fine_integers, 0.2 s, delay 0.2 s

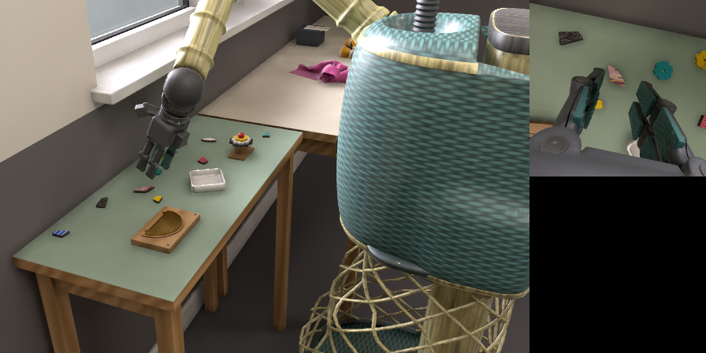R 613 153 87, 44 -6 -90, -14 -99 0, 44. Camera -25 1136 680, 30 -82 -48, -94 -35 2
61281,15289,8680,30201,-2079,7001,4406

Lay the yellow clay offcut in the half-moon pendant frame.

61409,17835,5403,30801,-910,5596,4408
